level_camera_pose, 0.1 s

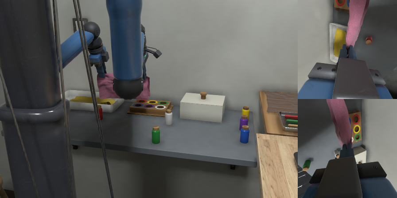R -32 354 1344, 10 92 38, 25 -40 88, 3. L -218 356 1400, 11 92 38, -25 39 -89, 9. Base. Camera 1360, 0 33 95, 100 1 0
R492589586510592538525460588003 L445589600511592538475539411009 B500500500

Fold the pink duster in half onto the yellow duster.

R485589592511591539525459588000 L439589606511591539475540412005
